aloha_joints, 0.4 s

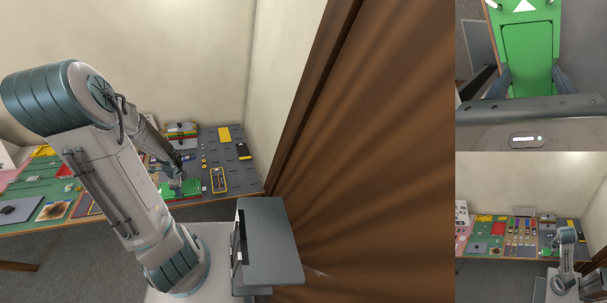R joints 52 21 -27 142 36 23 -120, 146 -302 52, 7 1 -100, 15 -99 1, 68. Torso joints 545. Base. Head -91 47. Camera -78 71 704, -1 -68 -74, -100 2 0
[0.907, 0.362, -0.477, 2.472, 0.621, 0.405, -2.086, 0.62, 0.545, 0.000, 0.000, 0.000, -1.591, 0.827]

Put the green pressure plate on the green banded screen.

[0.911, 0.364, -0.472, 2.473, 0.625, 0.401, -2.090, 0.74, 0.545, 0.000, 0.000, 0.000, -1.590, 0.827]
